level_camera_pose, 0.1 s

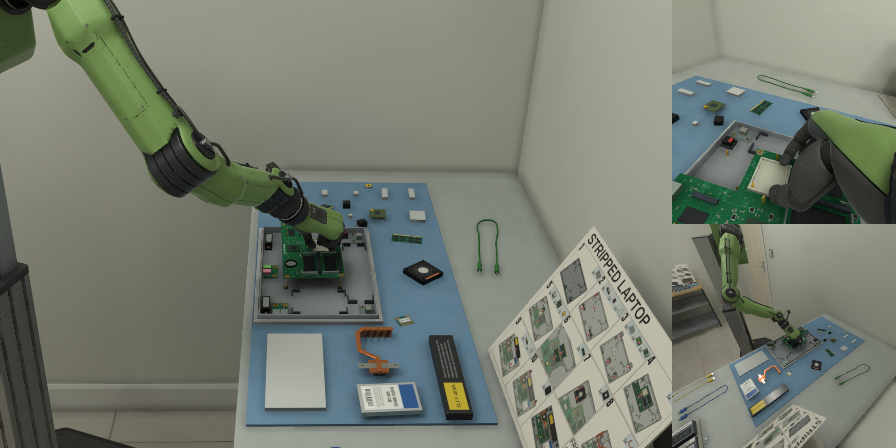R 6 920 1533, -1 91 42, 100 0 3, 16, tips 15 26 124, 16 69 126, 6 45 63, -10 43 56. Base. Camera 978, 2 49 87, 100 -4 0
R502730633499591542600500503016t500500500i500500500m500500500r500500500 B500500500

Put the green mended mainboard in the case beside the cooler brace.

R502732633499591541600501501001t502515496i501485496m500500501r499499500
